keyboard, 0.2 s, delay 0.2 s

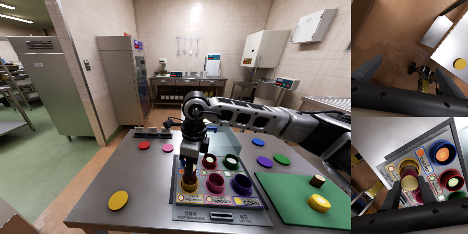R 49 312 268, 0 100 0, 32 0 95, 36. L -445 211 147, -5 99 13, 95 1 33, 110. Base. Camera 430, 0 45 89, 100 0 0

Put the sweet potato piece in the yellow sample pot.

R> f14 x3
